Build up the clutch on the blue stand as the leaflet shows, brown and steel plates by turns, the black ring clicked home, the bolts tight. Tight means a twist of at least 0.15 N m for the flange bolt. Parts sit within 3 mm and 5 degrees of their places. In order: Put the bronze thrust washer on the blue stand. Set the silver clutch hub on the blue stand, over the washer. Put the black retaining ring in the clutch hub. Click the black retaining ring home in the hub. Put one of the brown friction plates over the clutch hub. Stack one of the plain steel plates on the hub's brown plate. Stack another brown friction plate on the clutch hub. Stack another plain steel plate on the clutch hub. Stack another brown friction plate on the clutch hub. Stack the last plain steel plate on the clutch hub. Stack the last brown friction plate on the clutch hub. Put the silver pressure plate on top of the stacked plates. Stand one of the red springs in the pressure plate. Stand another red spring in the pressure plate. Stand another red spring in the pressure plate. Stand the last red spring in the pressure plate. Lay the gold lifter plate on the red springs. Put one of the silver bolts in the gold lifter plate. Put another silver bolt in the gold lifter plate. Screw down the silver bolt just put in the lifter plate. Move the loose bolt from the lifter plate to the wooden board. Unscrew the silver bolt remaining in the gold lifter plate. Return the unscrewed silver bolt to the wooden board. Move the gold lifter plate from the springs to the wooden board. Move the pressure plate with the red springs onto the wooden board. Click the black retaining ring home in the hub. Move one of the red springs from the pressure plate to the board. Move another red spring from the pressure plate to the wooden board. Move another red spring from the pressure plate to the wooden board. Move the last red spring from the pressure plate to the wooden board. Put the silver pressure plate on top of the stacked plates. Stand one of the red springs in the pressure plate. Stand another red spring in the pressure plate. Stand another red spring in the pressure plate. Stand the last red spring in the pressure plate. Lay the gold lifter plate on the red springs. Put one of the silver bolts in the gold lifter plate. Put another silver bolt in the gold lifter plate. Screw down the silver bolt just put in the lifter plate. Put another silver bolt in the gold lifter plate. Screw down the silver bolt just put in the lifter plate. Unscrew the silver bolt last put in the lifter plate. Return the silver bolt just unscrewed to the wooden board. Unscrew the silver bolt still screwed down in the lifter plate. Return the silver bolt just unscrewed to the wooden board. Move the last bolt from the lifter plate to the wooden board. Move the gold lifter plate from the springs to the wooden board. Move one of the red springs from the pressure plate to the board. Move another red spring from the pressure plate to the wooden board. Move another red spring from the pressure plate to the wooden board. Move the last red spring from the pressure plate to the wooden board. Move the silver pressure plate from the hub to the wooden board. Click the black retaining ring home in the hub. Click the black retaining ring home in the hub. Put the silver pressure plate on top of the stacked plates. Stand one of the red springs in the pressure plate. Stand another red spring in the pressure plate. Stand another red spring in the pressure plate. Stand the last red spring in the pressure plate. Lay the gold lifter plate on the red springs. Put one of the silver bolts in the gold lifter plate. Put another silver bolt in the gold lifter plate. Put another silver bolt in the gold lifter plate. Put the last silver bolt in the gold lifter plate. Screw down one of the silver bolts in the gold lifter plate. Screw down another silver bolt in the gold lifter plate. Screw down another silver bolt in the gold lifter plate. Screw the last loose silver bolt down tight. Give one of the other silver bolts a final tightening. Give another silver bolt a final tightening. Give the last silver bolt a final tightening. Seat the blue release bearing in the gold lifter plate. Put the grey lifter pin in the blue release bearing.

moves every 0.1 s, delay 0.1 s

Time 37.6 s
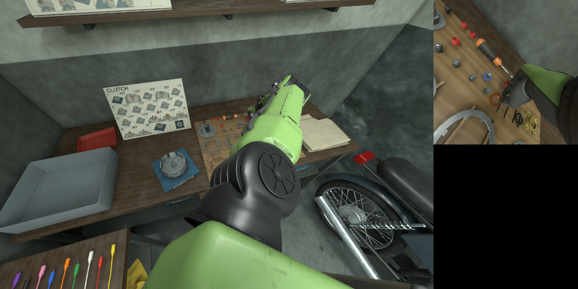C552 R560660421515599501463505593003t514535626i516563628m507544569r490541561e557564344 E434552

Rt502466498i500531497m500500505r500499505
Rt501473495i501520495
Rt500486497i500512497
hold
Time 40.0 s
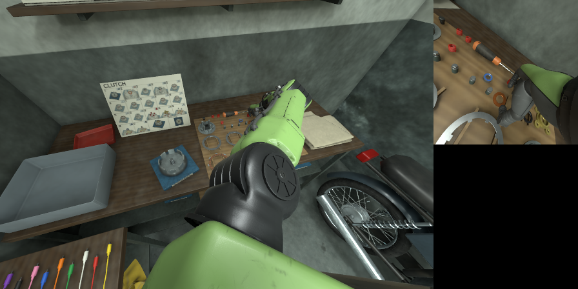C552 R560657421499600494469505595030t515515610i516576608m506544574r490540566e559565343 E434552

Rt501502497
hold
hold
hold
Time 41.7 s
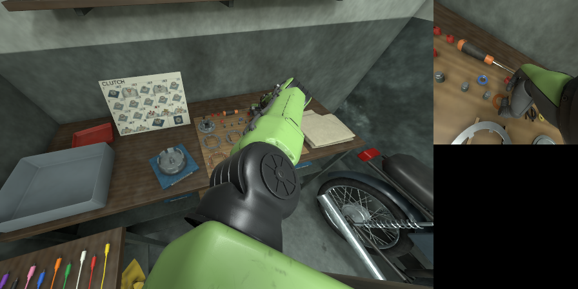C552 R560657423494600498489502599008t517530606i518564608m506544574r490540566e558565343 E434552

R500500502501506501500t500499499i501495498m500500497r500500497
R500500501501504501500t501500500i500499500m500500501r500500501
Rt501503499i500498499m500500499r500500499
R500500500500501500500t500502501i499502501m500500502r500500502
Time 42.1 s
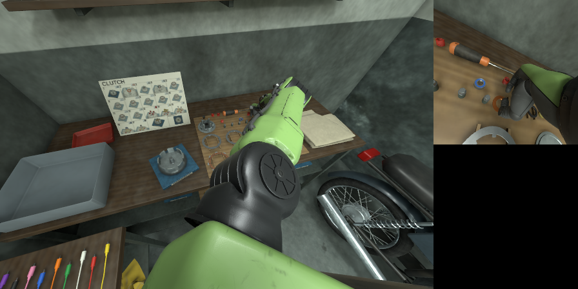C552 R560657424492600500497500600007t518530606i518561607m506543573r490540565e558564344 E434552

R500500500t500501500i500499500r500501500
Rt500501501i500501501r500500501
Rt500501500
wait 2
R500502500
R500506500e500507500
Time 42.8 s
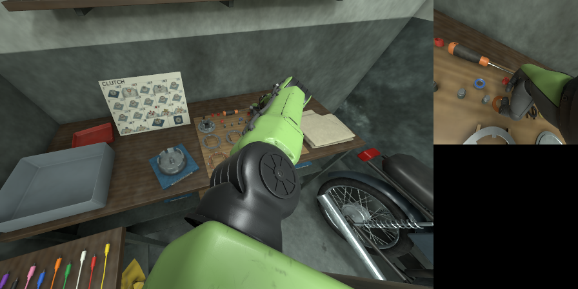C552 R560657424492600500498500600006t518532606i518562608m506543574r490540566e558564344 E434552

R500509500e500510500
R500508500e500508500
hold
hold
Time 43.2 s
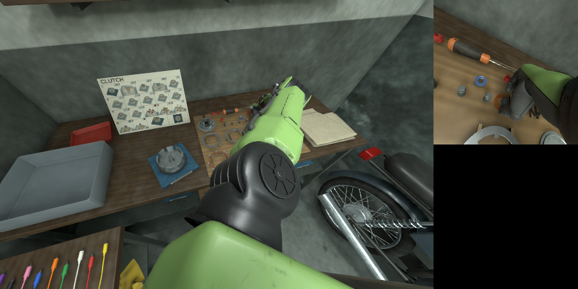C552 R560657424492600499498500600006t518532606i518562608m506543574r490540566e558564344 E434552

hold
hold
hold
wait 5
R501500500501499502500
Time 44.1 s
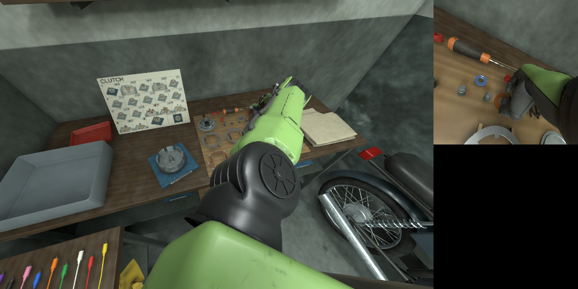C552 R560657424492600499498500600006t518532606i518562608m506543574r490540566e558564344 E434552

R501500500502498504500
R501501500502498505500
R500501499502499504500
R499502499
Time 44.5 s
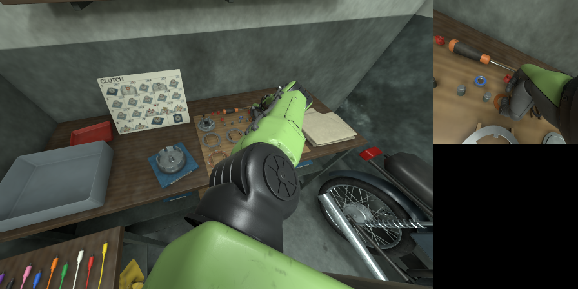C552 R560657425487599501496498600006t518532606i518562608m506543574r490540566e560567342 E434552

R500501499501499501500
R500500500500499501500
hold
R499500500
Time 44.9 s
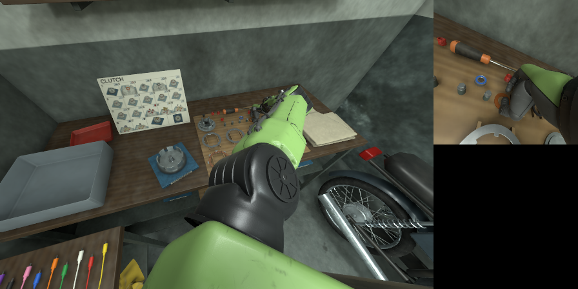C552 R560658424485599502495497600006t518532606i518562608m506543574r490540566e561569341 E434552

hold
hold
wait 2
R500501499
hold
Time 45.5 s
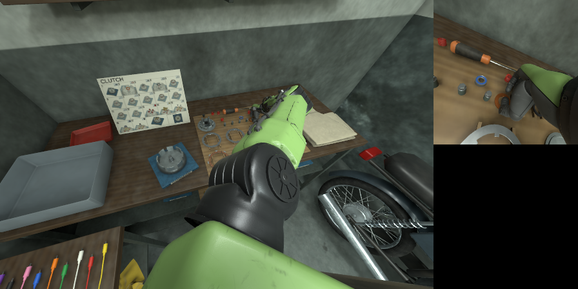C552 R560658424485599502495497600006t518532606i518562608m506543574r490540566e561569341 E434552

hold
Rt500504500i500496500
Rt500505500i500495500
Ri501495500
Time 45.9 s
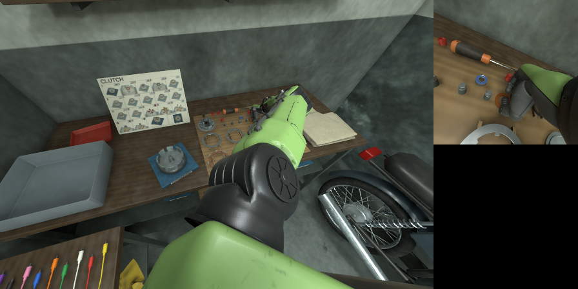C552 R560659424485599502495497600003t518533606i518560608m506543574r490540566e561570341 E434552

Ri501495500
Ri501495500
Rt500501500i500497500
R499501500t500499499i500498498m500500499r500500499
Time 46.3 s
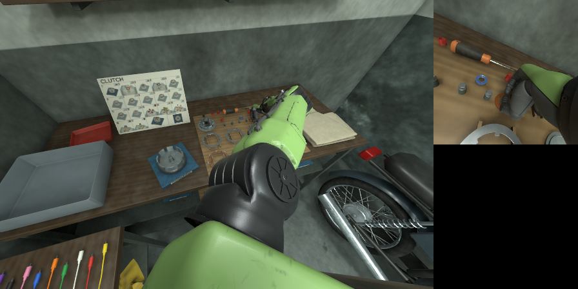C552 R560659424485599502495497600000t518536607i519555609m506543574r490540566e561570341 E434552

Rt500502497i500497497m500500497r500500497
hold
Rt500502499m500500497r500500497
Ri500498500m500500497r500500497
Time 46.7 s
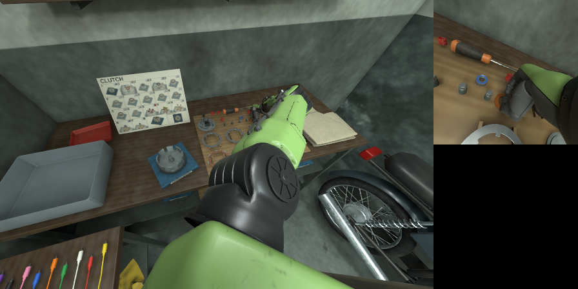C552 R560658424485599502495497600000t518535606i519554607m506544572r490540564e561569341 E434552

Rm500500497
Rr500501498
Ri500498499
hold
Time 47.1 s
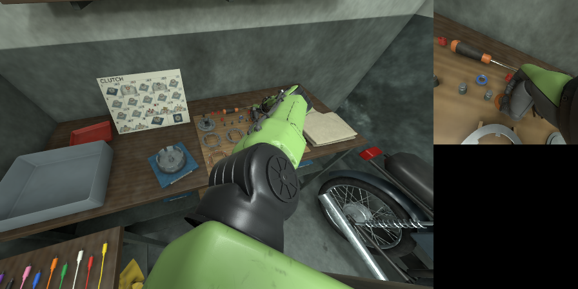C552 R560658424485599502495497600000t518535606i519554608m506544569r490541560e561569341 E434552

hold
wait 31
Ri501497498
hold
hold
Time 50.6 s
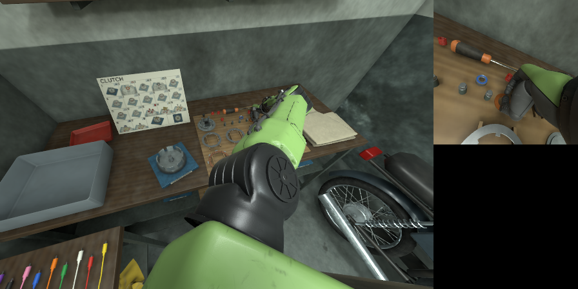C552 R560658424485599502495497600000t518535606i519554608m506544569r490541560e561569341 E434552

hold
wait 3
R500498499e501498499
R500493499e501494499
R500489499e501490499
